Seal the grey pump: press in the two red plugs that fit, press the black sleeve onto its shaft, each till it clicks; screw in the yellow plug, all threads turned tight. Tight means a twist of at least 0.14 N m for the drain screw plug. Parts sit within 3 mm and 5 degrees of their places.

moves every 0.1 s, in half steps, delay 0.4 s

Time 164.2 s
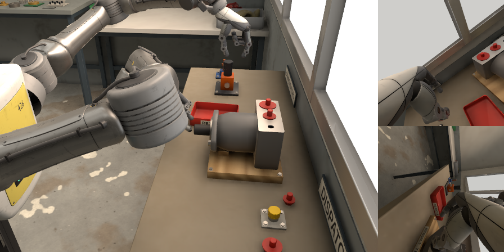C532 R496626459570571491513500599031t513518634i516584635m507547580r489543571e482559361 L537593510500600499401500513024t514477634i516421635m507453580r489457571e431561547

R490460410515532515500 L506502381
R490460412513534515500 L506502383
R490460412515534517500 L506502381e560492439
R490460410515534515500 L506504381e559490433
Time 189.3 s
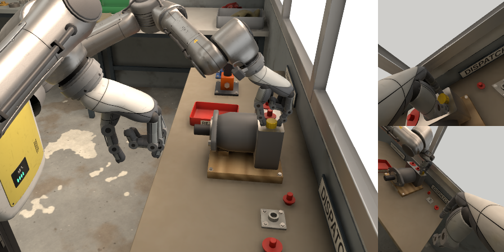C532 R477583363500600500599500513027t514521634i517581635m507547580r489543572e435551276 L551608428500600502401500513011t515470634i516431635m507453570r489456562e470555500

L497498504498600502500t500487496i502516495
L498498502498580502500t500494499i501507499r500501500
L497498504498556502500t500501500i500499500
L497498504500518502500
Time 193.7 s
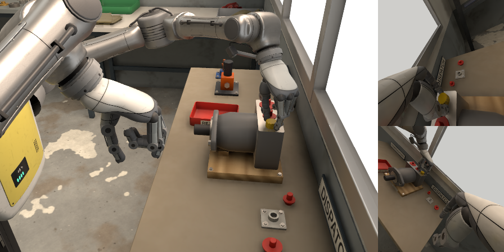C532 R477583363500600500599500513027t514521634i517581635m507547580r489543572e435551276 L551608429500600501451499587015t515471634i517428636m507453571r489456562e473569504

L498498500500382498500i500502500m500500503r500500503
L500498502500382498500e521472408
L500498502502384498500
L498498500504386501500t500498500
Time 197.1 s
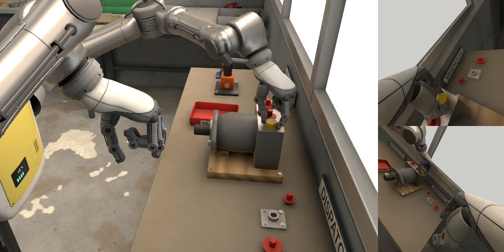C532 R477583363500600500599500513027t514521634i517581635m507547580r489543572e435551276 L551608428500600501430499572012t515469634i517431635m507451568r488453560e469561507

L497500504500508502500i501500500
L497498504500472500500t500501500i500499500
L497498504502438500500t500501500
L497498504500412500500t500503500i500497500
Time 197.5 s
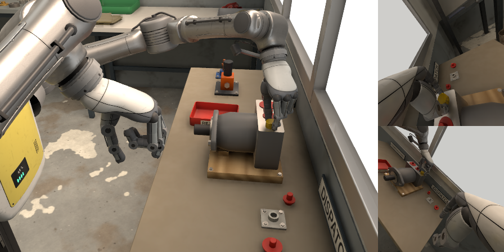C532 R477583363500600500599500513027t514521634i517581635m507547580r489543572e436551276 L551608428501600500482500598013t515470634i517430635m507451568r488453560e475572500

L498500502500398500500t499503500i500497500
L496500499498392500500i500497500e479448514
L496500499498388500500
L498500500500384498500
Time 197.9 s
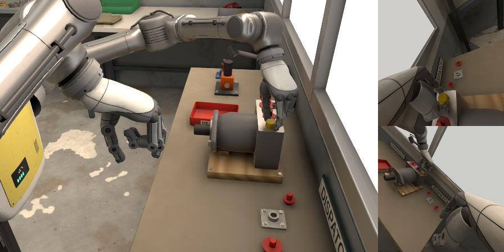C532 R477583363500600500599500513027t514521634i517581635m507547580r489543572e435551276 L551608429500600501457499590015t515471634i517428635m507451568r488453560e474571503

L500500500500382498500m500501502r500501502
L500500500500382498500m500501503r500501503e519470416
L500500502502382500500
L498500502502384500500t500499500i499500500m500501511r501502509
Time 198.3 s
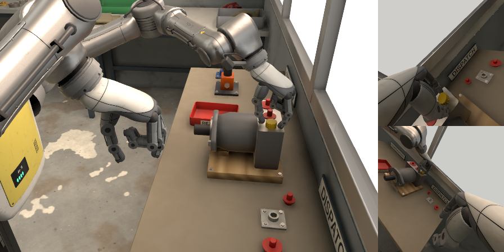C532 R477583363500600500599500513027t514521634i517581635m507547580r489543572e436551276 L551608429499600500406499535019t515474634i517425635m507451568r488453560e469561507

L498500502502390500500t501496500i499504500e523498378
L498500502504400501500
L496500501504422501500t500499500i499504500
L493500503502448500500t500501500i500504500e509506428
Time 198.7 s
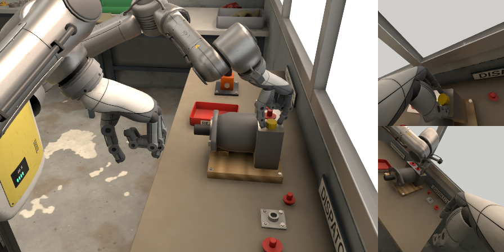C532 R477583363500600500599500513027t514521634i517581635m507547580r489543572e436551276 L551608429500600499411499454019t515474634i517425635m507452571r489455563e472555492

L495500503502474502500i501504500
L495498503502490502500t500496499i500503499
Lt501489498i501509498m500500497r500500498
L496500501500500500500t502483496i502514495r500500497
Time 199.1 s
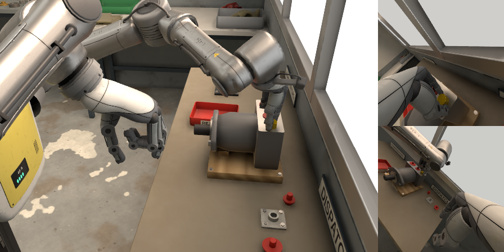C532 R477583363500600500599500513027t514521634i517581635m507547580r489543572e436551276 L551608428501600500456500410014t515472634i516429635m507453580r489456571e476555472

Lt501483496i502515495m500500496r500500497
Lt501483496i502516495m500500497r500500497
L498498502500504500500t501480494i503520493m500500497r500500497
L498498502500518500500t503469488i506530487m500500497r500500497
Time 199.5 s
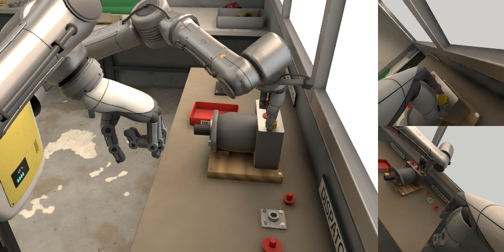C532 R477583363500600500599500513027t514521634i517581635m507547580r489543572e436551276 L551608429500600500463500407012t515471634i517432635m507453579r489456570e476555467

L498498502500536500500t503467487i506532485m500500497r500500497
L497498504498554500500t503467487i506533485m500500497r500499497
L497498504498566500500t503467487m500500497r500499497e490490569
L497498504500572500500t503467487m500500497
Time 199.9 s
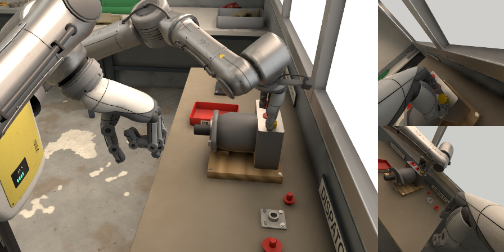C532 R477583363500600500599500513027t514521634i517581635m507547580r489543572e436551276 L551608429500600500461500408011t515470634i516432635m507453575r490456566e476555467

L498498502500574500500t503466487m500499497r500499498
L498498502498574500500t503467487
L498498502498574500500t503467487r499498499e487512571
L498498502498574500500t503467487
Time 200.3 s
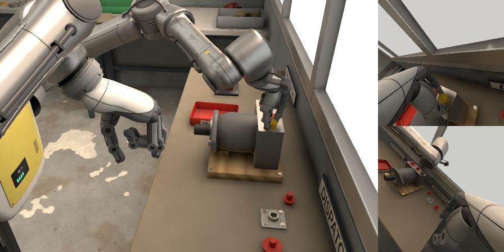C532 R477583363500600500599500513027t514521634i517581635m507547580r489543572e436551276 L551608429500600500428500431010t515469634i518432635m507453571r489455562e474553478

L498498502498574500500t503467487
L497498504498574502500t503467487
L497498504498574502500t503467487e491522543
L497500504498574500500t503467487
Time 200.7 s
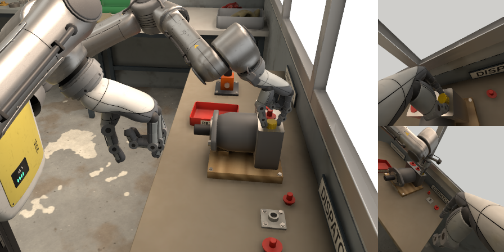C532 R477583363500600500599500513027t514521634i517581635m507547580r489543572e436551276 L551608429500600501403500477011t515469634i518432635m507452568r489453560e471553493

L497500504498572500500t503467487
L499498504498556500500t503467487
L498498502498538502500t503468487
L498498502500498500500t503468487
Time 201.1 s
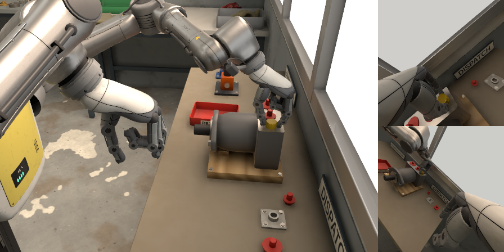C532 R477583363500600500599500513027t514521634i517581635m507547580r489543572e435551276 L551608428500600501404500529011t515469634i517432635m507452568r489453560e469557504

Lt503468488
Lt502468487
Lt502468487i506534484
Lt502468487
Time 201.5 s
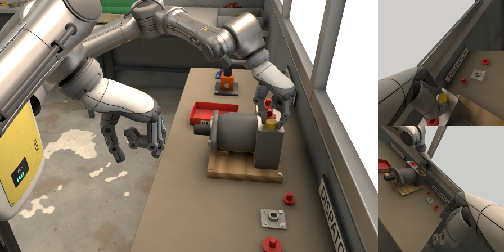C532 R477583363500600500599500513027t514521634i517581635m507547580r489543572e436551276 L551608429500600500419500558010t516468634i516431635m507452568r489453560e469561508

Lt502468487
L496498499500514500500t502468487
L496498499500528502500t502468487
L496498499500546502500t502468487
L496498499500560502500t502469487
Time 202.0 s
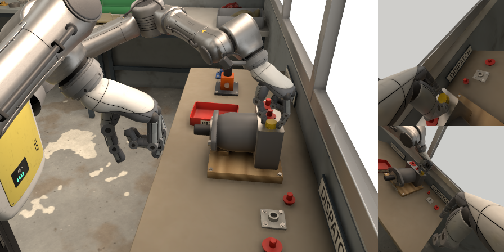C532 R477583363500600500599500513027t514521634i517581635m507547580r489543572e436551276 L551608429501600500415501552010t516468634i516431635m507452568r489453560e468560508

L496498497500562500500t502469487
L493498494500554500500t502469488
L489498494500538502500t501470488
Lt501471488
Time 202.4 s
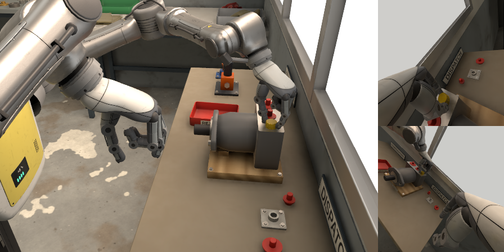C532 R477583363500600500599500513027t514521634i517581635m507547580r489543572e436551276 L551608429500600500429500570010t516468634i516431635m507452568r489453560e469563508

Lt501471488
Lt501471488
Lt501474490i506531487
Lt500488497i503515496
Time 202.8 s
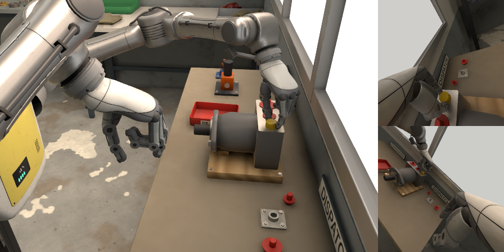C532 R477583363500600500599500513027t514521634i517581635m507547580r489543572e436551276 L552608429500600500453500588008t516466633i516431635m507452568r489453560e472568505

L488496491t500501500i500499500
L488496491
hold
L494496499t500498499i500500499
L498496502t500499499i500499500
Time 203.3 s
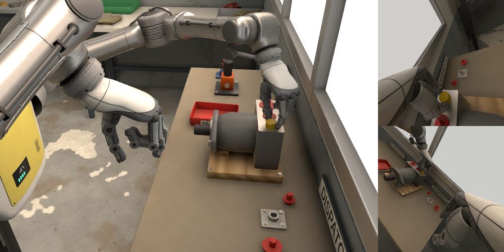C532 R477583363500600500599500513027t514521634i517581635m507547580r489543572e435551276 L552608429500600500454500589009t516467633i516430636m507452568r489453560e472568505

L498480502t499503499i500495500m500500502r500501502
L496456501t499507500i500491500m500501506r500502505e499476487
L483438503t498512500i500489500m500502508r500501506
L466430505t498509501m499501508r500501506
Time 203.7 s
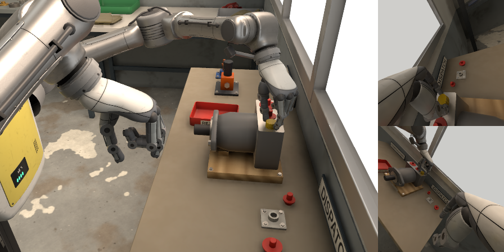C532 R477583363500600500599500513027t514521634i517581635m507547580r489543572e435551276 L550607428500600500455500589014t515471634i516429635m507452568r489453560e472568505

L460438508t499505501m499500505r501501505
L459446510m500499503r501502504
L464458507
L468466506t500499500m500500501
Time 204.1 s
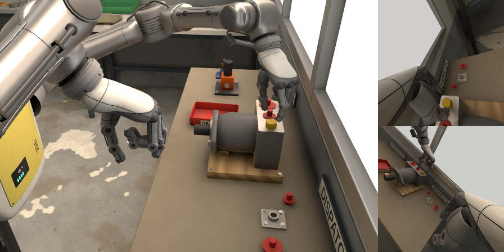C532 R477583363500600500599500513027t514521634i517581635m507547580r489543572e435551276 L549599428499600500455500589028t514480633i516418635m507454575r489455566e471564504

L474476505r500500501
L483484505
L489490502e496492499
hold
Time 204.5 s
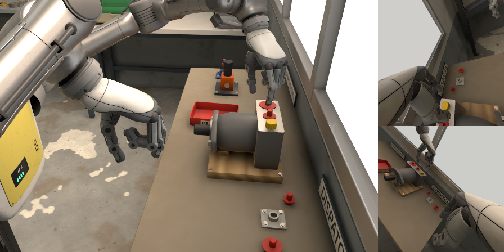C532 R477583363500600500599500513027t514521634i517581635m507547580r489543572e436551276 L541588430500600500455500589032t513483634i516416635m507453579r490457571e468558508

hold
hold
hold
hold
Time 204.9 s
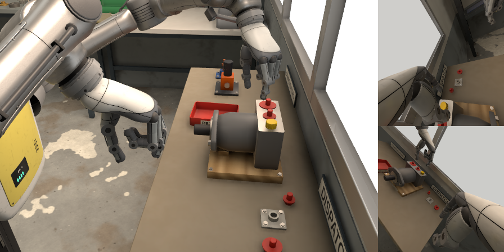C532 R477583363500600500599500513027t514521634i517581635m507547580r489543572e436551276 L538585430500600500455500589031t513482634i516416635m507453580r490457571e466556510

hold
hold
hold
hold
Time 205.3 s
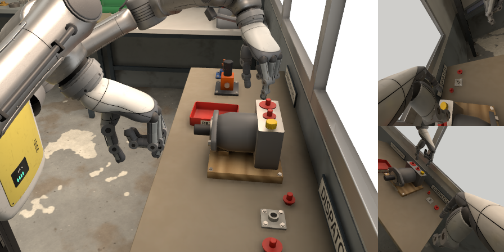C532 R477583363500600500599500513027t514521634i517581635m507547580r489543572e436551276 L538585430500600500455500589031t513482634i516416635m507453580r490457571e465556510

hold
hold
hold
hold
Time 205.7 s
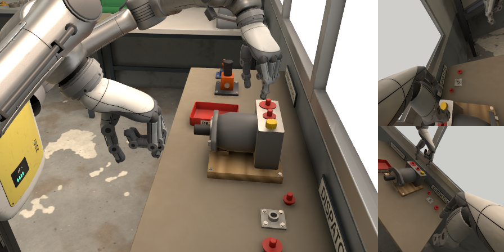C532 R477583363500600500599500513027t514521634i517581635m507547580r489543572e436551276 L538585430499600500455500589031t513482634i516416635m507453580r490457571e465556510

done
